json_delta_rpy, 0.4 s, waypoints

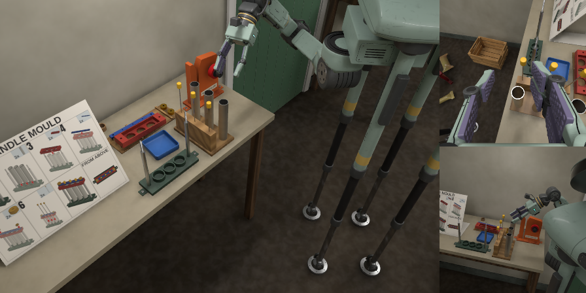R 576 42 303, 29 71 -64, 90 -42 -7, 52. Base. Camera 525 1042 1003, 5 -69 -73, -100 -8 1

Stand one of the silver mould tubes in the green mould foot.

{"arm": {"position": {"x": -6.3, "y": -18.7, "z": -88.4}, "rotation": {"roll": -11.3, "pitch": 1.1, "yaw": -3.3}}}
